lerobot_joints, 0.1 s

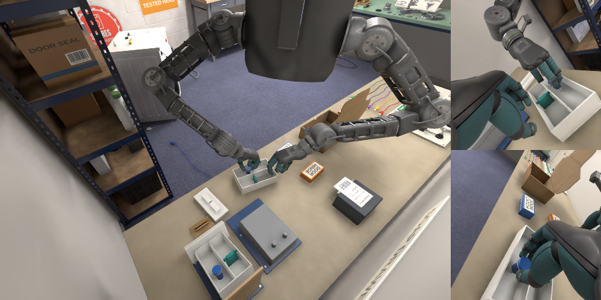R joints 59 44 -101 111 91 -51 -76, 291 -69 858, 7 3 -100, -67 74 -3, 20, tips 15 29 124, 23 64 125, 6 64 125, -10 42 56. L joints 2 54 -57 133 9 -34 18, 299 56 899, 22 -18 -96, -51 82 -27, 32, tips 15 -23 125, 24 -70 125, 6 -70 125, -10 -40 66. Torso joints 456. Base. Camera 864 96 1602, -62 -29 -72, -37 93 -6
{"right_j1.pos": 58.7, "right_j2.pos": 43.8, "right_j3.pos": -100.6, "right_j4.pos": 111.3, "right_j5.pos": 90.7, "right_j6.pos": -51.5, "right_j7.pos": -75.9, "right_grip.pos": 21, "right_thumb_x.pos": 15.1, "right_thumb_y.pos": 29.1, "right_thumb_z.pos": 123.8, "right_index_x.pos": 23.2, "right_index_y.pos": 64.2, "right_index_z.pos": 125.4, "right_middle_x.pos": 5.7, "right_middle_y.pos": 64.4, "right_middle_z.pos": 124.7, "right_ring_x.pos": -9.8, "right_ring_y.pos": 42.2, "right_ring_z.pos": 56.0, "left_j1.pos": 1.7, "left_j2.pos": 54.1, "left_j3.pos": -57.2, "left_j4.pos": 132.7, "left_j5.pos": 8.5, "left_j6.pos": -34.4, "left_j7.pos": 18.3, "left_grip.pos": 34, "left_thumb_x.pos": 15.0, "left_thumb_y.pos": -22.9, "left_thumb_z.pos": 124.5, "left_index_x.pos": 23.6, "left_index_y.pos": -70.1, "left_index_z.pos": 125.2, "left_middle_x.pos": 6.4, "left_middle_y.pos": -70.1, "left_middle_z.pos": 125.0, "left_ring_x.pos": -10.0, "left_ring_y.pos": -40.2, "left_ring_z.pos": 66.4, "t1.pos": 455.7, "forward.pos": 0.0, "left.pos": 0.0, "turn_left.pos": 0.0}

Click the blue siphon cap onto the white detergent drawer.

{"right_j1.pos": 58.5, "right_j2.pos": 43.7, "right_j3.pos": -100.6, "right_j4.pos": 111.1, "right_j5.pos": 90.6, "right_j6.pos": -51.3, "right_j7.pos": -76.0, "right_grip.pos": 6, "right_thumb_x.pos": 17.1, "right_thumb_y.pos": 55.1, "right_thumb_z.pos": 113.8, "right_index_x.pos": 21.2, "right_index_y.pos": 49.2, "right_index_z.pos": 120.4, "right_middle_x.pos": 5.7, "right_middle_y.pos": 52.4, "right_middle_z.pos": 119.7, "right_ring_x.pos": -10.8, "right_ring_y.pos": 43.2, "right_ring_z.pos": 56.0, "left_j1.pos": 1.7, "left_j2.pos": 54.2, "left_j3.pos": -57.2, "left_j4.pos": 132.7, "left_j5.pos": 8.6, "left_j6.pos": -34.3, "left_j7.pos": 18.3, "left_grip.pos": 33, "left_thumb_x.pos": 15.1, "left_thumb_y.pos": -23.7, "left_thumb_z.pos": 124.0, "left_index_x.pos": 23.5, "left_index_y.pos": -70.2, "left_index_z.pos": 125.1, "left_middle_x.pos": 6.3, "left_middle_y.pos": -70.2, "left_middle_z.pos": 125.0, "left_ring_x.pos": -10.0, "left_ring_y.pos": -40.2, "left_ring_z.pos": 66.5, "t1.pos": 455.7, "forward.pos": 0.0, "left.pos": 0.1, "turn_left.pos": 0.0}
